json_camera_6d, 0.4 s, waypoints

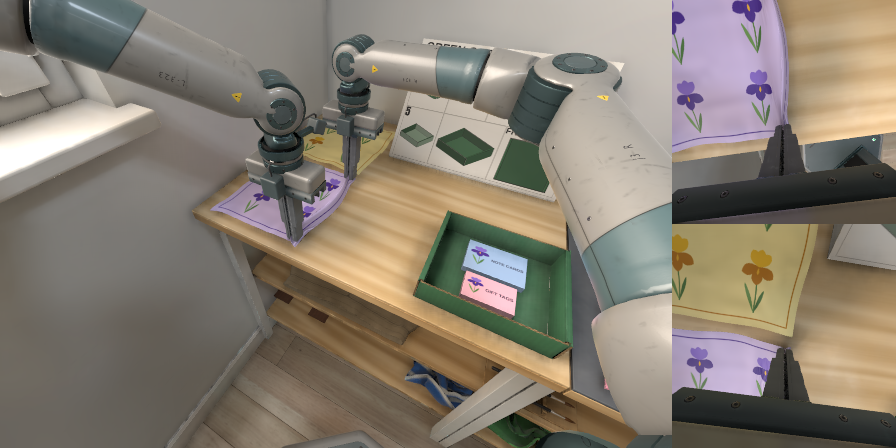R 37 -129 719, 0 71 71, 87 34 -34, 2. L -83 17 572, 0 71 71, 87 34 -34, 3. Base. Head -10 45. Camera 445, 0 -70 -71
{"right": {"position": [0.037, -0.129, 0.719], "rotation": [0.485, -0.619, 0.618, 0.875, 0.343, -0.343], "gripper": 0.002}, "left": {"position": [-0.083, 0.017, 0.572], "rotation": [0.485, -0.620, 0.617, 0.874, 0.343, -0.343], "gripper": 0.003}, "base": [0.000, 0.000, 0.000], "head": [-0.174, 0.784]}

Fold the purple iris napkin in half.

{"right": {"position": [0.082, -0.124, 0.688], "rotation": [0.490, -0.616, 0.617, 0.872, 0.346, -0.346], "gripper": 0.005}, "left": {"position": [-0.038, 0.022, 0.539], "rotation": [0.482, -0.622, 0.617, 0.876, 0.341, -0.341], "gripper": 0.000}, "base": [0.000, 0.000, 0.001], "head": [-0.173, 0.784]}
